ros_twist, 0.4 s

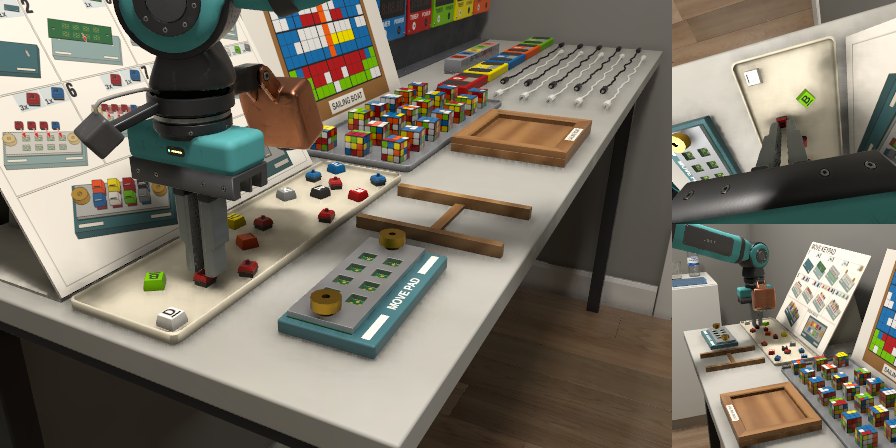R 521 601 27, 0 0 -100, 91 41 0, 10. Camera 20 819 293, 74 -54 -40, -59 -81 -1

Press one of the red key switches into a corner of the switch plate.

twist: {linear: {x: 0.001, y: 0.000, z: 0.003}, angular: {x: 0.00, y: 0.00, z: 0.00}}
gripper: {position: 0.000}
